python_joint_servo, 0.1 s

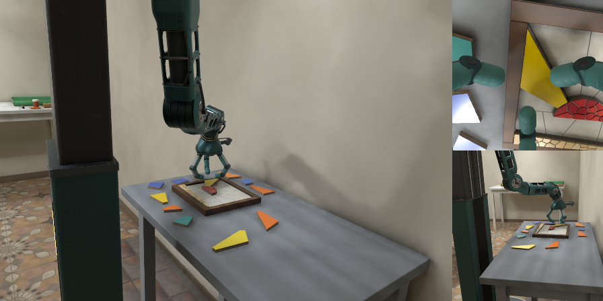R joints -48 5 80 20 -48 147, 327 313 837, 4 1 -100, -30 -95 -3, 47, tips 0 -32 136, 28 16 137, -28 16 137. Torso joints 823. Base. Camera -176 -701 1230, 47 84 -25, 88 -48 4
arm.servo_j([-0.841, 0.094, 1.398, 0.343, -0.836, 2.564])
arm.gripper.move(0.047)
arm.move_thumb(0.000, -0.032, 0.136)
arm.move_index(0.028, 0.016, 0.137)
arm.move_middle(-0.028, 0.016, 0.137)
torso.move(0.823)
base.move(0.000, 0.000, 0.000)

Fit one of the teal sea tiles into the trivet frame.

arm.servo_j([-0.863, 0.207, 1.274, 0.477, -0.873, 2.323])
arm.gripper.move(0.048)
